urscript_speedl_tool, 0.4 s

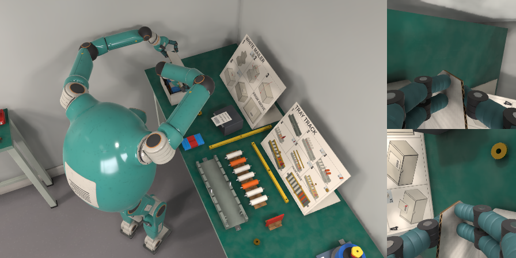R -35 1454 1330, 59 77 24, -72 64 -27, 4, tips 0 -9 144, 12 11 146, -12 12 146. L -137 1452 1586, 59 77 25, 71 -64 29, 4, tips 0 11 144, 12 -9 146, -12 -11 147. Base. Camera 1614, -2 81 59, 100 2 0

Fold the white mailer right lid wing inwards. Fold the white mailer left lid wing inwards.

speedl(in_tool([-0.005, 0.017, -0.014, 0.05, -0.03, 0.61]), a=5) # right
rq_move(255) # right
set_thumb([0.000, 0.000, 0.000]) # right
set_index([0.000, 0.000, 0.000]) # right
set_middle([0.000, 0.000, 0.000]) # right
speedl(in_tool([-0.002, -0.018, -0.016, -0.05, -0.03, -0.61]), a=5) # left
rq_move(255) # left
set_thumb([0.000, 0.000, 0.000]) # left
set_index([0.000, 0.000, 0.000]) # left
set_middle([0.000, 0.000, 0.000]) # left
set_base([0.000, 0.000, 0.000])
